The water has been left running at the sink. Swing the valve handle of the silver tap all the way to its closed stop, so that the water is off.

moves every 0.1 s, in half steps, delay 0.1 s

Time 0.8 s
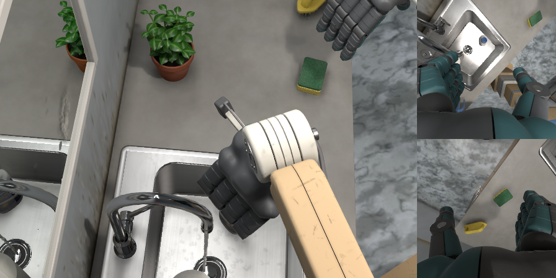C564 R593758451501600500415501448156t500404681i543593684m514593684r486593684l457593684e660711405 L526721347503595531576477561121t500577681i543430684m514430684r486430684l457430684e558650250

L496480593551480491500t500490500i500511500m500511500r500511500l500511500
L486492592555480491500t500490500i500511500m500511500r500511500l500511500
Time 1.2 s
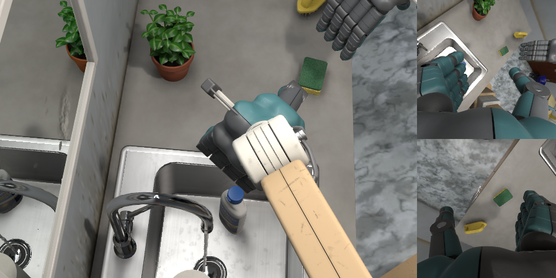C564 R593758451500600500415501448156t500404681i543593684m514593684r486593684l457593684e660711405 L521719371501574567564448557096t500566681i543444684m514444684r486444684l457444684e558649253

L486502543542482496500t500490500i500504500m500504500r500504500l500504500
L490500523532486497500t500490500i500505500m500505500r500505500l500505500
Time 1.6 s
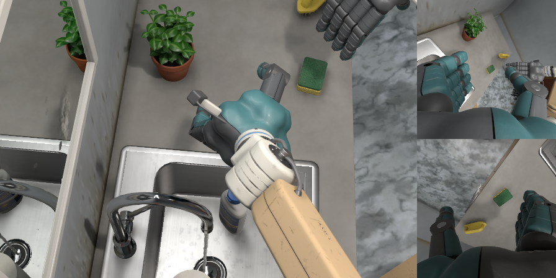C564 R593758451500600500415501448156t500404681i543593684m514593684r486593684l457593684e660712405 L518720377496560580558436551082t500557681i543449684m514449684r486449684l457449684e556653252

L501496494512494499500
L503496494510494499500t500496500i500501500m500501500r500501500l500501500
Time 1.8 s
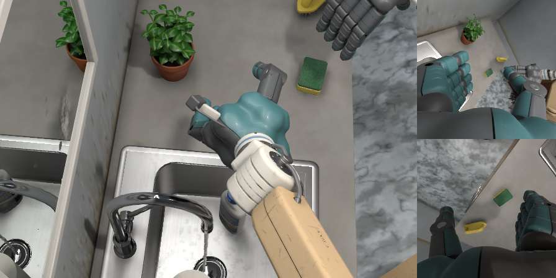C564 R593758451500600500415501448156t500404681i543593684m514593684r486593684l457593684e660712405 L517720378494556582557434549079t500556681i543451684m514451684r486451684l457451684e555655252

L504494496510494499500t500493499i500503499m500503499r500503499l500503499
L504494496510492499500t500500499i500501500m500501500r500501500l500501500
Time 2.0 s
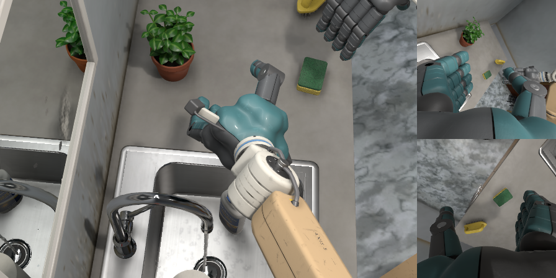C564 R593758451500600500415501448156t500404681i543593684m514593684r486593684l457593684e660712405 L517720379493553584555432548077t500554681i543451684m514451684r486451684l457451684e555655252

L504494496512494499500t500500499e496504500
L503494494512494501500t500499500e498502504
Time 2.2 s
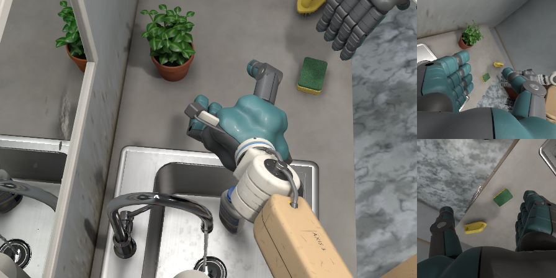C564 R593758451500600500415501448156t500404681i543593684m514593684r486593684l457593684e660712405 L516721380491550586554430546076t500553680i543452684m514452684r486452684l457452684e555656252

L499494492510492501500e498502500
L499492490508492499500e495510494
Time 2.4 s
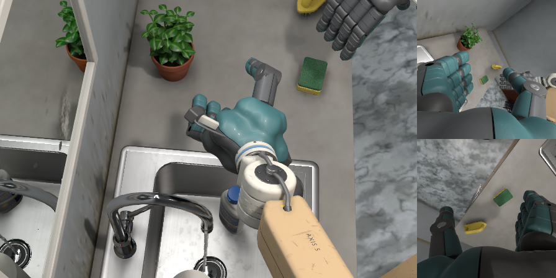C564 R593758451500600500415501448156t500404681i543593684m514593684r486593684l457593684e660712405 L515721381488546588553428545075t500553680i543451684m514451684r486451684l457451684e555656252

L503492488508492499500e495518488
L503490488508492499500e495518486
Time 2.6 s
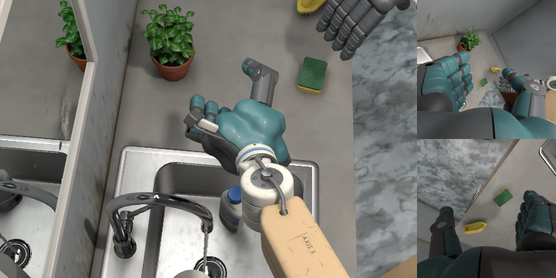C564 R593758451500600500415501448156t500404681i543593684m514593684r486593684l457593684e660712405 L514721381486544589551426545074t500552680i543451684m514451684r486451684l457451684e554658251

L503488488508492499500e495518488
L503492486508492499500e495518490
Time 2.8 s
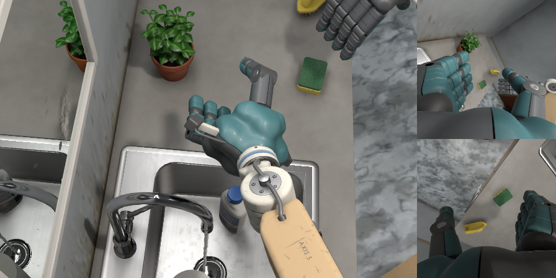C564 R593758451500600500415501448156t500404681i543593684m514593684r486593684l457593684e660712405 L514721381483541589549425544074t500552680i543451684m514451684r486451684l457451684e553660249

L501494486506492501500e495530484
L501492486506492499500e492548477
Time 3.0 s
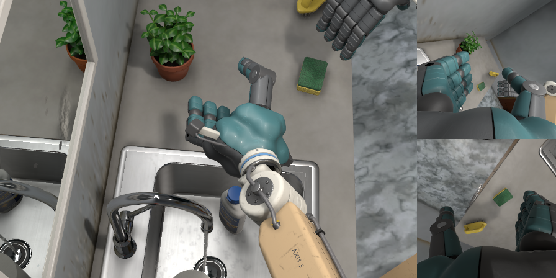C564 R593758451500600500415501448156t500404681i543593684m514593684r486593684l457593684e660712405 L513721380480539590548424544074t500552680i543451684m514451684r486451684l457451684e553664247

L503492486506492499500e490554479
L505494488506494499500e492548481
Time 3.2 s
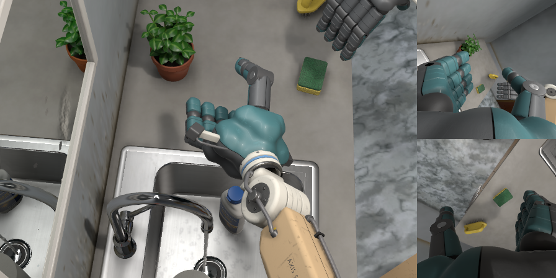C564 R593758451500600500415501448156t500404681i543593684m514593684r486593684l457593684e660711405 L512721380478538590546423544074t500552680i543451684m514451684r486451684l457451684e551671244

L505496489508494499500e495544484
L501496490508490497500e495544486
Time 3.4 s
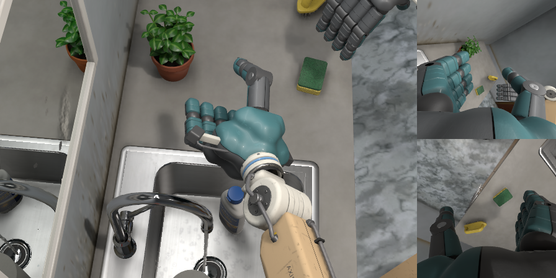C564 R593758451501600500415501448156t500404681i543593684m514593684r486593684l457593684e660712405 L512722380476535590545421543074t500552680i543451684m514451684r486451684l457451684e551676243

L491498487508478495500e495560488
L482500484509466493500e493586491
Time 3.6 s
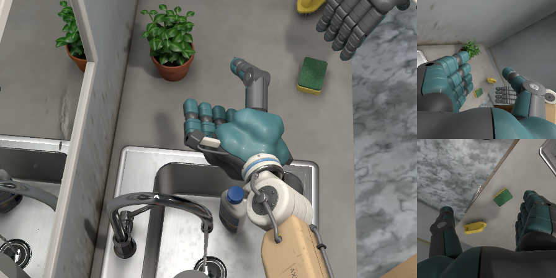C564 R593758451500600500415501448156t500404681i543593684m514593684r486593684l457593684e660712405 L510722380470533589540420544074t500552681i543451684m514451684r486451684l457451684e550682242

L474502484511460493500
L469512495505460491500
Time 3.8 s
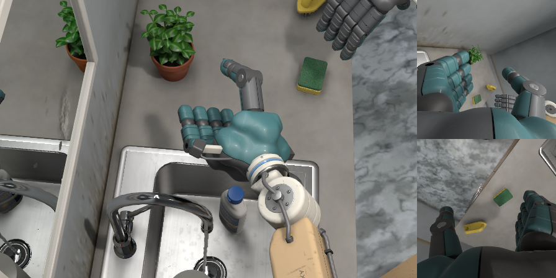C564 R593758451500600500415501448156t500404681i543593684m514593684r486593684l457593684e660711405 L505723379454530584529416546074t500552681i543451684m514451684r486451684l457451684e549693241

L468524505497462488500
L469534513493462487500
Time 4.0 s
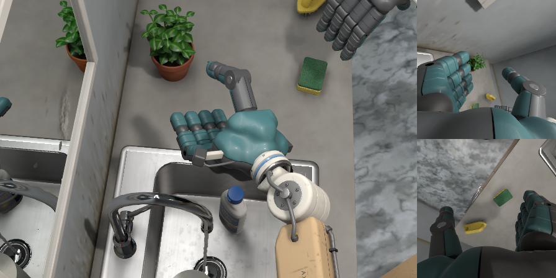C564 R593758451500600500415501448156t500404681i543593684m514593684r486593684l457593684e660712405 L500727379444535576518416552074t500552681i543451684m514451684r486451684l457451684e548712246

L467546517489458487500
L467556517487456487500
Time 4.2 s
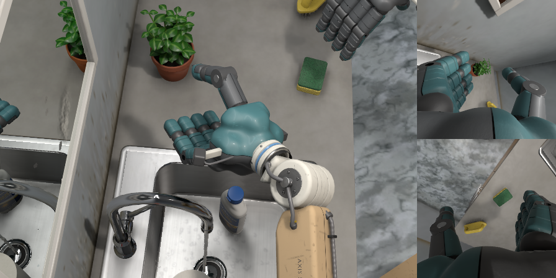C564 R593758451500600500415501448156t500404681i543593684m514593684r486593684l457593684e660712405 L497731380437539567508417556074t500552681i543451684m514451684r486451684l457451684e549730258

L475574510485456489500
L478590500483454491500
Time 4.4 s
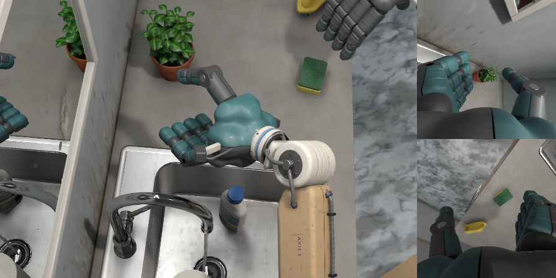C564 R593758451500600500415501448156t500404681i543593684m514593684r486593684l457593684e660712405 L493739381429546554495421561074t500552681i543451684m514451684r486451684l457451684e554745272

L485600489481456494500
L494604480482458496500
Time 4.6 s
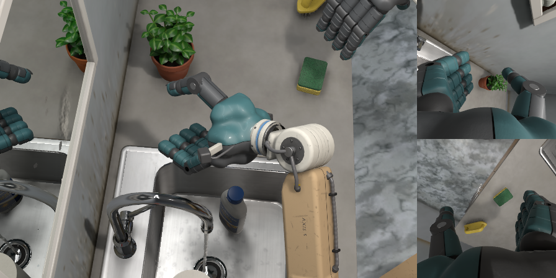C564 R593758451500600500415500448156t500404681i543593684m514593684r486593684l457593684e660712405 L491750380423551538482425564074t500552681i543452684m514452684r486452684l457451684e561756284

L501602470482462500500
L505600463482464502500
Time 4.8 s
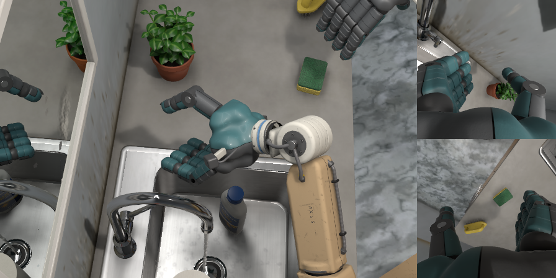C564 R593758451500600500415501448156t500404681i543593684m514593684r486593684l457593684e660712405 L491762377419553524473430566074t500552681i543451684m514451684r486451684l457452684e570763291

L507592461484468501500
L511580463486474501500
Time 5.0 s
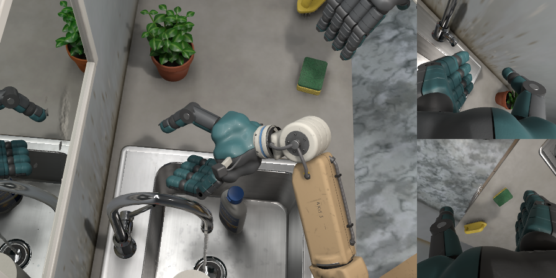C564 R593758451500600500415501448156t500404681i543593684m514593684r486593684l457593684e660712405 L491772372416554510465433566074t500552681i543452684m514452684r486451684l457452684e577768295

L511566467488478503500
L509552471490482503500
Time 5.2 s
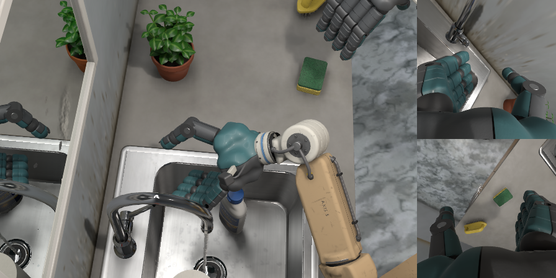C564 R593758451500600500415501448156t500404681i543593684m514593684r486593684l457593684e660712405 L492780368415553501460436565074t500552681i543452684m514452684r486452684l457451684e582771297

L510536477492488501500
L509522483494492501500
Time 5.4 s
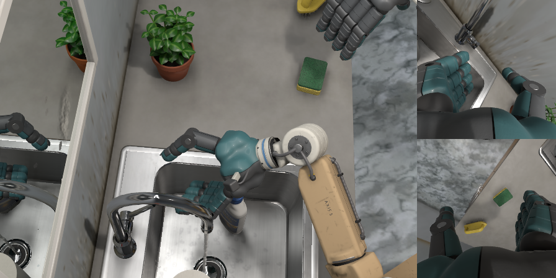C564 R593758451500600500415501448156t500404681i543593684m514593684r486593684l457593684e660712405 L493785365415553494457438565074t500552681i543451684m514451684r486451684l457451684e585773298

L505510491
hold
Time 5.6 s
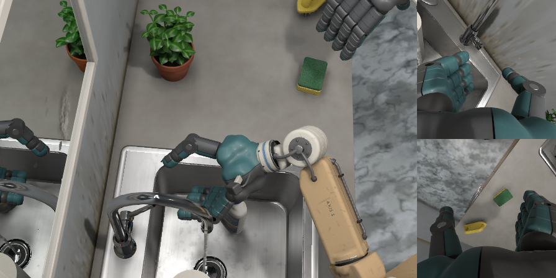C564 R593758451500600500415501448156t500404681i543593684m514593684r486593684l457593684e660712405 L493787365415553493456438565074t500552681i543451684m514451684r486451684l457451684e586773298

hold
hold
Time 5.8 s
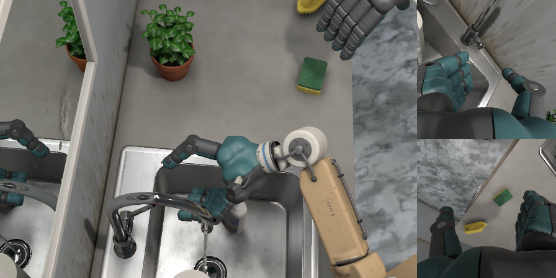C564 R593758451500600500415501448156t500404681i543593684m514593684r486593684l457593684e660712405 L493787365415553493456438565074t500552681i543451684m514451684r486452684l457452684e586773298

hold
hold
